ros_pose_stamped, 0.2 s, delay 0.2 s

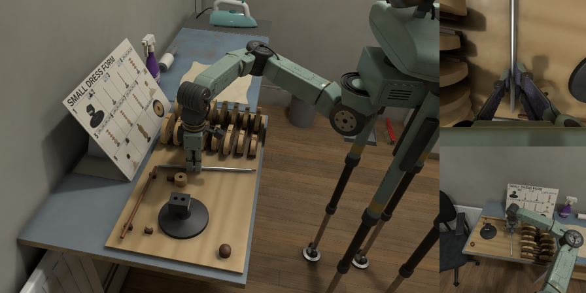R 699 132 34, 0 0 -100, -5 100 0, 9. Base. Camera 590 875 756, 3 -76 -65, -100 -8 4
pose: {position: {x: 0.6987, y: 0.1318, z: 0.0340}, orientation: {x: -0.027, y: 1.000, z: -0.001, w: 0.000}}
gripper: {position: 0.0091}
base: {forward: 0.0000, left: 0.0000, turn_left: 0.000}

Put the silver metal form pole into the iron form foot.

pose: {position: {x: 0.6969, y: 0.1385, z: 0.0868}, orientation: {x: 0.035, y: 0.999, z: 0.008, w: 0.031}}
gripper: {position: 0.0000}
